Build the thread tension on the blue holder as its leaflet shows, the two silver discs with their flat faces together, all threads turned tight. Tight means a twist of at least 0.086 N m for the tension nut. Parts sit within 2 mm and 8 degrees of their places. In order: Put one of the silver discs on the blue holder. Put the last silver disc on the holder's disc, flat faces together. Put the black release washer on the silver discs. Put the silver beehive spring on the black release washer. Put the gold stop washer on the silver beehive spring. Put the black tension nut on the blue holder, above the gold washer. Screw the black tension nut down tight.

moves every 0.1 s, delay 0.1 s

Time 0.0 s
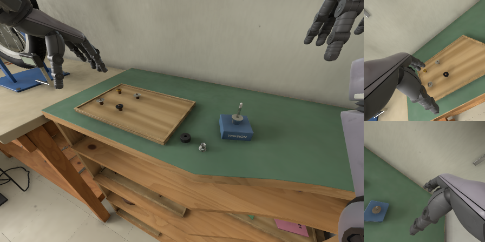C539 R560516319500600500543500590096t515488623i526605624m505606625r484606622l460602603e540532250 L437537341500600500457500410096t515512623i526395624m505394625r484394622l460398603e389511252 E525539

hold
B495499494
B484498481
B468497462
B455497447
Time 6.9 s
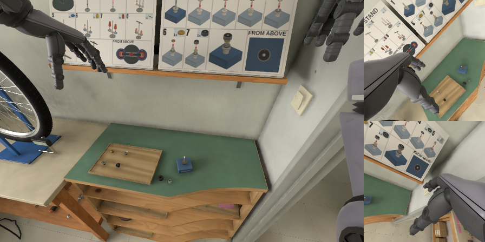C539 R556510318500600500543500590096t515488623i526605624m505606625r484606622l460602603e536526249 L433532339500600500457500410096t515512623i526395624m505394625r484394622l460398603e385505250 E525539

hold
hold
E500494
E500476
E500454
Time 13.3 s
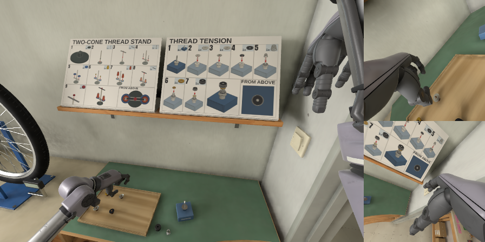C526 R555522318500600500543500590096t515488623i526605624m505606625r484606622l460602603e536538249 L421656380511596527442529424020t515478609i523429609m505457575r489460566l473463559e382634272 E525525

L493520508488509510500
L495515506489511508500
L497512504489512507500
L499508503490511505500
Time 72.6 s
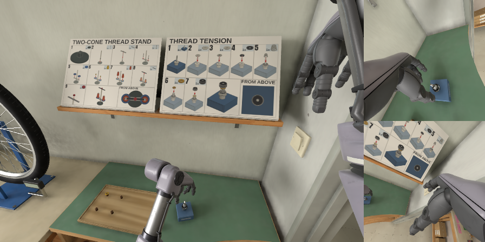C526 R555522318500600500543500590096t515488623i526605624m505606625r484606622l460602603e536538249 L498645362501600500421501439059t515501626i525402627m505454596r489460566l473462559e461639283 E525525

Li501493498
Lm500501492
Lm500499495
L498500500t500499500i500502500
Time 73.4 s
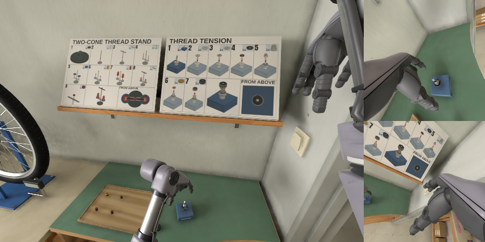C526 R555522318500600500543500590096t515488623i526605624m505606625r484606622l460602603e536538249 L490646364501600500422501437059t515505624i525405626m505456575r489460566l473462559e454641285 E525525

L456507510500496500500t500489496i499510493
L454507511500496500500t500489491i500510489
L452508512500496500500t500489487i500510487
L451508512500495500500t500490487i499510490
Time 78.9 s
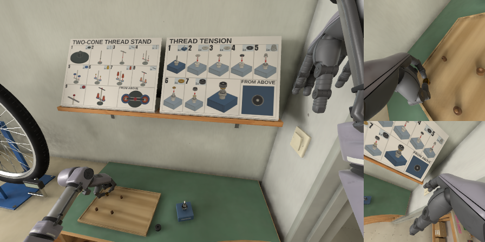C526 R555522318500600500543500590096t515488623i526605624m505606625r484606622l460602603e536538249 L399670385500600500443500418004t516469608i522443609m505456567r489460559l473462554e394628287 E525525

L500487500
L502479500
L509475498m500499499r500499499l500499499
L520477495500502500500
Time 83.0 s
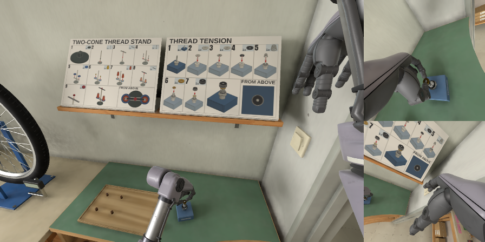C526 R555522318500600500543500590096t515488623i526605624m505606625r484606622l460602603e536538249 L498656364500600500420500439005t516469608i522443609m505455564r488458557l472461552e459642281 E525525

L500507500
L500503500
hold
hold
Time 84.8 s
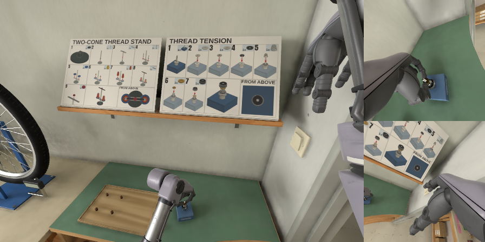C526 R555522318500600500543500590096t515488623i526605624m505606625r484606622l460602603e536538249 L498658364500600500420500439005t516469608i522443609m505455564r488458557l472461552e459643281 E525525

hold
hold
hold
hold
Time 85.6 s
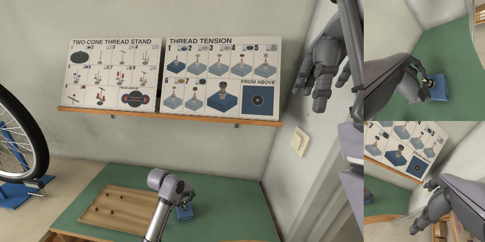C526 R555522318500600500543500590096t515488623i526605624m505606625r484606622l460602603e536538249 L498658364500600500420500439005t516469608i522443609m505455564r488458557l472461552e459643281 E525525

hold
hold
Lt501497499i500502500
Lt500499500i500501500
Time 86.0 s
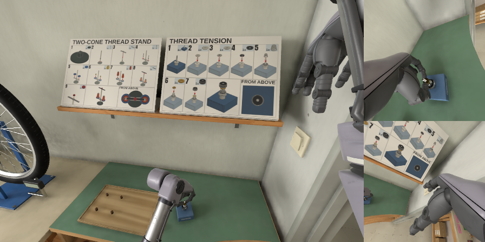C526 R555522318500600500543500590096t515488623i526605624m505606625r484606622l460602603e536538249 L498658364500600500420500439005t516469608i522443609m505455564r488458557l472461552e459643281 E525525

Lt500501500i500499500
hold
Lt500502500i500498500
Lt500503500i501495500m500501503r500501503l500501502
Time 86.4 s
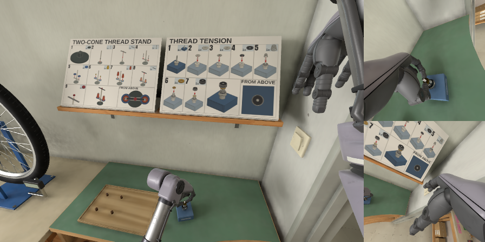C526 R555522318500600500543500590096t515488623i526605624m505606625r484606622l460602603e536538249 L498658364500600500420500439006t516470608i522442609m505455564r488458557l472461552e459643281 E525525

Lt500506500i501492500m500501506r500501505l500501504
Lt500509500i501490500m500500506r500502506l500501505
Lt500507501i501491500m500500506r500501505l500501505
Lt500503500m500500504r500501504
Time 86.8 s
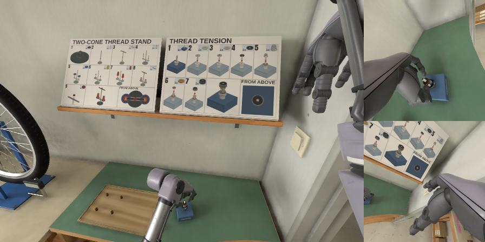C526 R555522318500600500543500590096t515488623i526605624m505606625r484606622l460602603e536538249 L498658364500600500420500439019t516478609i523431609m505456571r489460563l473462557e459643281 E525525

Lm500500503
Lm500500502l500500501
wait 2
L500495500
L500486500
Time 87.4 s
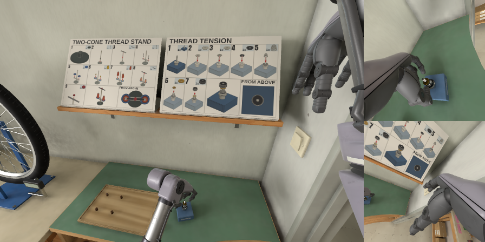C526 R555522318500600500543500590096t515488623i526605624m505606625r484606622l460602603e536538249 L498658364500600500420500439021t516478608i523429609m505456574r489460566l473462559e459643281 E525525

L497477499500499500500
L491472495500498500500
L482481489500497500500
L470499482500495500500
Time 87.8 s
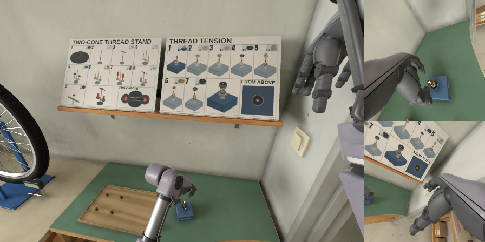C526 R555522318500600500543500590096t515488623i526605624m505606625r484606622l460602603e536538249 L496648362500600501422501438021t516478608i523429609m505456574r489460566l473462559e458642282 E525525

L462515477499494500500
L460521476499493500500
L464523478499494500500
L469527481500495500500
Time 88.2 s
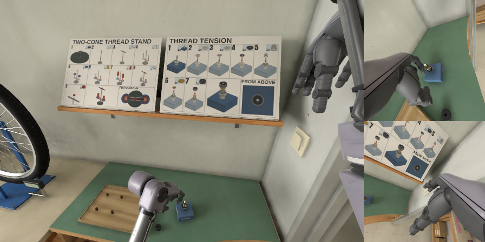C526 R555522319500600500543500590096t515488623i526605624m505606625r484606622l460602603e536538249 L480654353500600500428501431021t516478608i523429609m505456574r489460566l473462559e443654273 E525525

L477528486500497500500
L484526490499498500500
L489522494
L493514497500499500500
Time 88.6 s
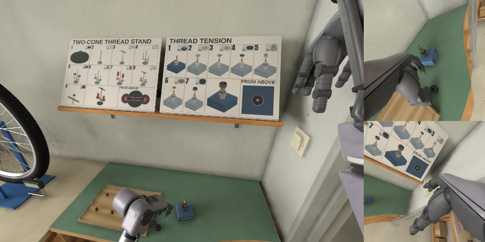C526 R555522318500600500543500590096t515488623i526605624m505606625r484606622l460602603e536538249 L471665347500600500431500428021t516478608i523429609m505456574r489460566l473462559e432659266 E525525

L496509498
hold
hold
hold
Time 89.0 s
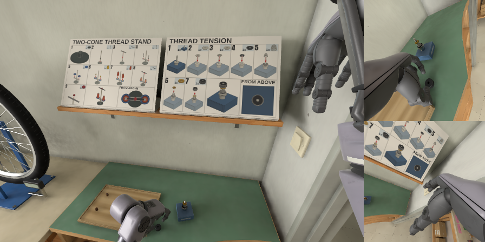C526 R555522318500600500543500590096t515488623i526605624m505606625r484606622l460602603e536538249 L470668347500600500431500427021t516478608i523429609m505456574r489460566l473462559e430660264 E525525

hold
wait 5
L500507500
L500514500
L499516499
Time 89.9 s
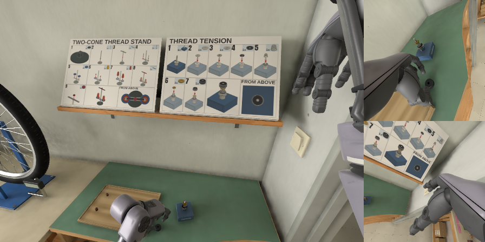C526 R555522318500600500543500590096t515488623i526605624m505606625r484606622l460602603e536538249 L470670347500600500431500427021t516478608i523429609m505456574r489460566l473462559e430661263 E525525

L499511499
L500506500
hold
hold
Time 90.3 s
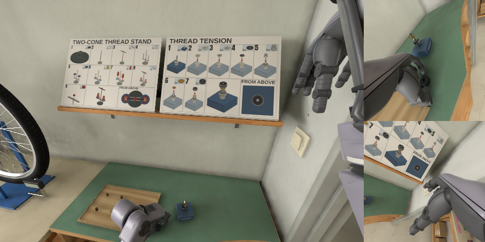C526 R555522318500600500543500590096t515488623i526605624m505606625r484606622l460602603e536538249 L470674346500600500431500427021t516478608i523429609m505456574r489460566l473462559e430661261 E525525

hold
Lt500498500i500502500
Lt500495500i500505500
Lt499492500i499508500
Lt500492500i500505500
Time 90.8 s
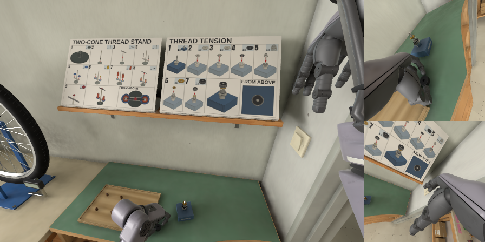C526 R555522318500600500543500590096t515488623i526605624m505606625r484606622l460602603e536538249 L470674346500600500431500427014t516474608i523433610m505456574r489460566l473462559e430661261 E525525

Lt500494500i500505500
Lt500505499i500501499
Lt501504499i500504498m500500499r500499499l500500499
Lt501500498i500506497m500500497r500500497l500500497
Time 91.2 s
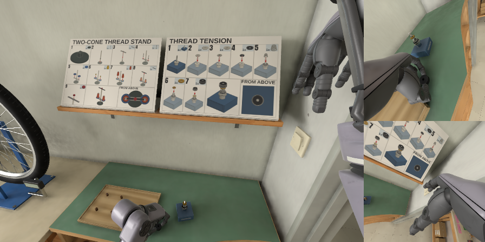C526 R555522318500600500543500590096t515488623i526605624m505606625r484606622l460602603e536538249 L470674346500600500431500427013t515474608i522436609m505456574r489460565l473462559e430661261 E525525

Lt501495499i500506498
Lt500494498i499506498m500500497r500500497
Lt500494498m500500497r500500497l500500498
Li499506498m500500497l500500498
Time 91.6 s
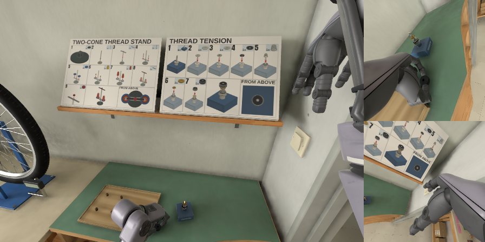C526 R555522318500600500543500590096t515488623i526605624m505606625r484606622l460602603e536538249 L470674346500600500431500427011t515473607i522438609m505456570r489460562l473462556e430661261 E525525

Lt501494499i500507498m500500497r500500497l500500498
L500499500m500500497r500499497l500499498
L500491500m500500497l500499498
L500481500
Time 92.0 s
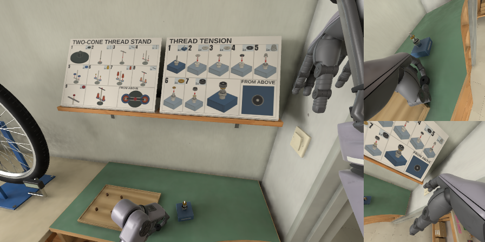C526 R555522318500600500543500590096t515488623i526605624m505606625r484606622l460602603e536538249 L470673346500600500431500427010t515473608i522439610m505456566r488459558l473462554e430661262 E525525

L503474502500501501500i500507496m500500497r500499498l500499498
L507471505
L517469510500503500500
L526469515500505500500m500499499r500498499l500499499
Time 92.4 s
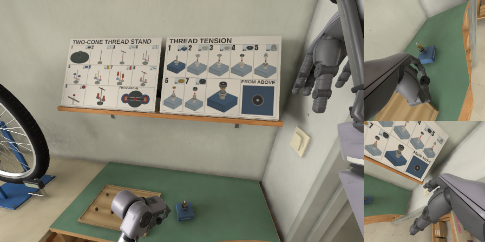C526 R555522318500600500543500590096t515488623i526605624m505606625r484606622l460602603e536538249 L473661348500600500430500429010t515473608i522439610m505456564r488458556l472461552e436657269 E525525

L532468519500506500500
L533469520500506500500
L533474520500506500500
L532481519500505500500
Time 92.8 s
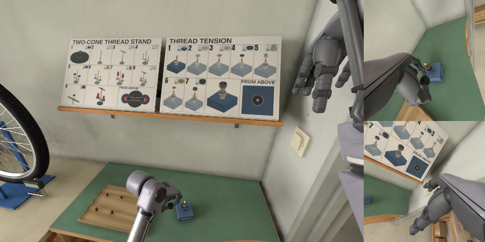C526 R555522319500600500543500590096t515488623i526605624m505606625r484606622l460602603e536538249 L487649357500600500424500435011t515473608i522439610m505455563r488457556l472460551e451647280 E525525

L528491516500504500500
L523499514500503500500
L516504509
L511503506501501500500
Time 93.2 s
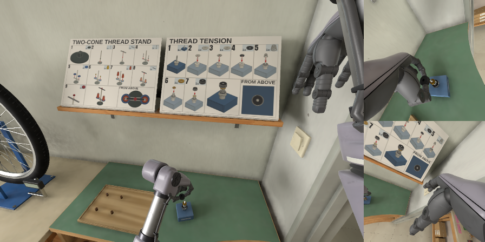C526 R555522318500600500543500590096t515488623i526605624m505606625r484606622l460602603e536538249 L497647363499600499421499439011t515473608i522439610m505455563r488457556l472460551e460640284 E525525

L505501503
hold
hold
hold
hold
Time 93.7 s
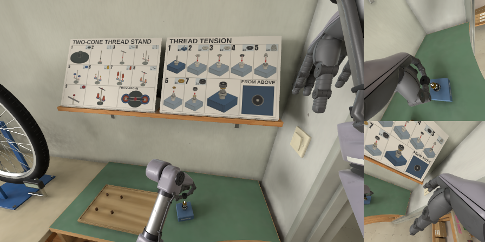C526 R555522318500600500543500590096t515488623i526605624m505606625r484606622l460602603e536538249 L498647363500600500421500439011t515473608i522439610m505455563r488457556l472460551e461639284 E525525

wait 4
L500501500
L500503500501500500500
L500505500
L501506500501500500500
L501505500501500500500
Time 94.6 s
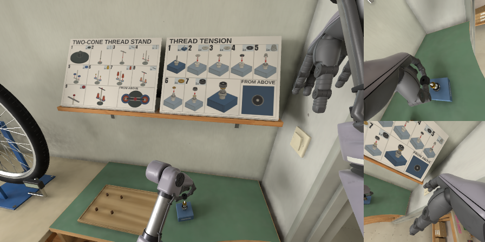C526 R555522318500600500543500590096t515488623i526605624m505606625r484606622l460602603e536538249 L498649363500600501421500439011t515473608i522439610m505455563r488457556l472460551e460640283 E525525

L500505500501500501500
L500505500501500501500
L500506500501500500500
L500506500
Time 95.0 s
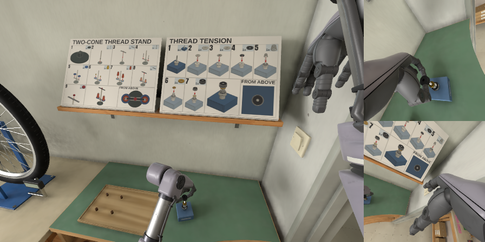C526 R555522318500600500543500590096t515488623i526605624m505606625r484606622l460602603e536538249 L498651364499600503421500439011t515473608i522439610m505455563r488457556l472460551e461641282 E525525

L500505500
L500505500
L500505500
L500505500
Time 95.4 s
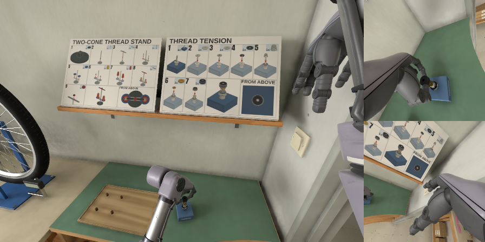C526 R555522318500600500543500590096t515488623i526605624m505606625r484606622l460602603e536538249 L498653364499600503421501439011t515473608i522439610m505455563r488457556l472460551e460642281 E525525

L500505500
L500506500
L500506500
L500504500
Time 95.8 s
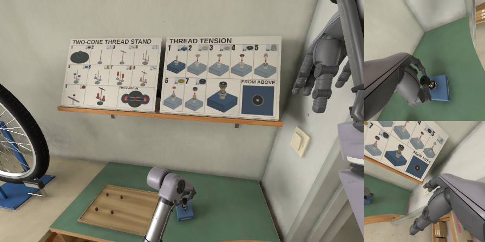C526 R555522318500600500543500590096t515488623i526605624m505606625r484606622l460602603e536538249 L498656364499600503421501439011t515473608i522439610m505455563r488457556l472460551e460643280 E525525

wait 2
Lt501497499i500504498
Lt500500501i500501500
Lt500501500i500499500
Lt500501500
Lt500501500i500499500
Lt500502500i500499500
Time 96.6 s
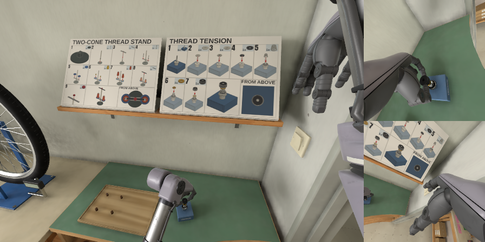C526 R555522318500600500543500590096t515488623i526605624m505606625r484606622l460602603e536538249 L498656364499600503421501439013t515474608i522438609m505455563r488457556l472460551e460643280 E525525

Lt500504500i500497500
Li500496500
Lt500501500m500500501r500501501l500500501
Lt500498500i500498500m500501505r500502505l500501504
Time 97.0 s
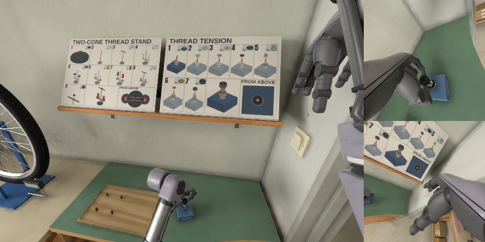C526 R555522318500600500543500590096t515488623i526605624m505606625r484606622l460602603e536538249 L498656364499600503421501439018t515478608i523434609m505455563r488457556l472460551e460643280 E525525

Li500499500m500502507r500501505l501502505
Lt500498500m500501508r500501505l501502506
L494500501499500500500m500500506r500501505
L484500503498500499500r500501505l500500503
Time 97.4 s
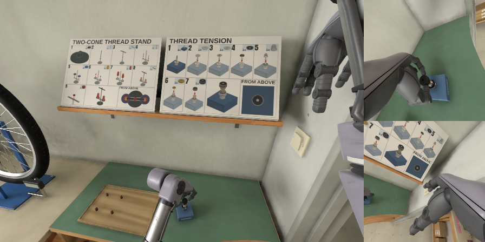C526 R555522318500600500543500590096t515488623i526605624m505606625r484606622l460602603e536538249 L498656364499600502420501439016t515475608i523433609m505457572r488459562l473462558e459643280 E525525

L484499503497501499500m500500502r500501504l500500502
L495500501498502500500m500500501
L506500496500503500500
L508501492500503500500i500504499
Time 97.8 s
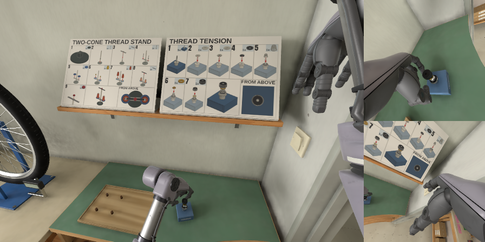C526 R555522318500600500543500590096t515488623i526605624m505606625r484606622l460602603e536538249 L495656364500600500419500441017t515475608i523430610m505457574r489460566l473462559e456643282 E525525

L506501489500504500500i500504499
L502501488500504500500
L506500493500504500500i500505499
L517500501500503500500
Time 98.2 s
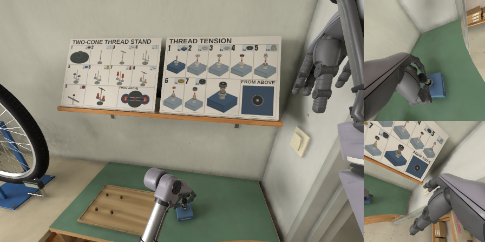C526 R555522318500600500543500590096t515488623i526605624m505606625r484606622l460602603e536538249 L497656360500600500416500446016t515475608i523432610m505457574r489460566l473462559e458644280 E525525

L519500506500503500500
L507500506500504500500i500499500
L494500506500504500500i500498500
L491500509500503500500t499497499
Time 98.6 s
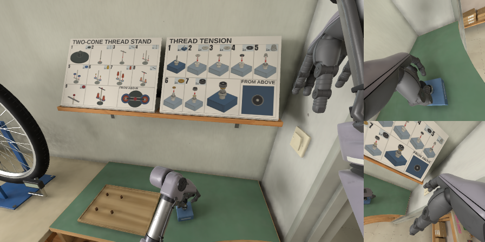C526 R555522318500600500543500590096t515488623i526605624m505606625r484606622l460602603e536538249 L501656362500600500413500450016t517476609i523434609m505457574r489460566l473462559e460641282 E525525

L496499511500503499500
L500499512500504499500i500499500
L496499509500504500500t498497499
L484500502500504500500
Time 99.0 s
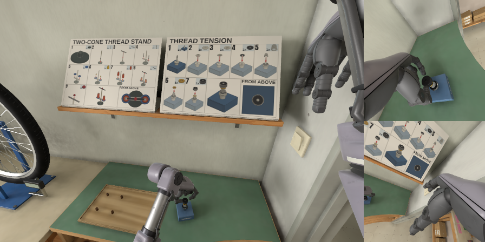C526 R555522319500600500543500590096t515488623i526605624m505606625r484606622l460602603e536538249 L499656367500600500411500455016t515475608i523433609m505457574r489460566l473462559e458638286 E525525

L481500496500503500500t500498500
L492501494500503500500t501500500
L506500493500503500500t501501501
L508501490500504500500i500503499
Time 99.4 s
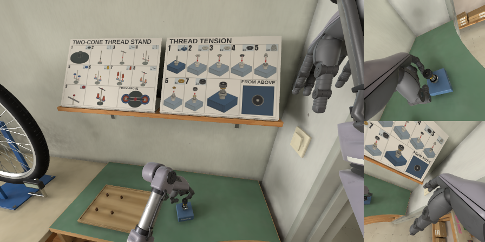C526 R555522319500600500543500590096t515488623i526605624m505606625r484606622l460602603e536538249 L496656365500600500409500459015t515474608i523430610m505457574r489460566l473462559e454640286 E525525

L503501488500504500500
L499501488500504500500i500504499
L505501491500504500500
L518501497499504500500i500505499
